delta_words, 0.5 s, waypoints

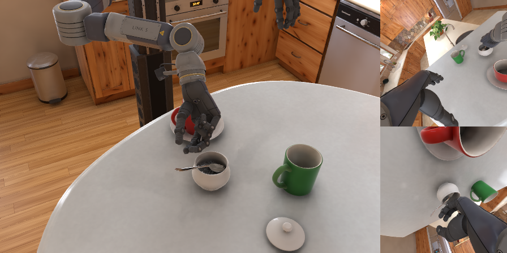R -15 510 547, -32 25 -91, 63 78 -1, 17, tips 15 31 125, 24 63 125, 6 63 125, -10 40 66, -21 39 60. L 204 366 883, 0 100 0, -44 0 90, 96, tips 15 12 123, 21 -106 124, 4 -106 125, -13 -107 122, -28 -104 102. Camera 640, -1 64 76, 100 1 0

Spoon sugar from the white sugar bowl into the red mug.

R left 13 down 8 away 2 tipnear 7 ccw 24 tipleft 27 open 1t500500500i500501500m500501500r500500500l500500500 L right 0 tipaway 0
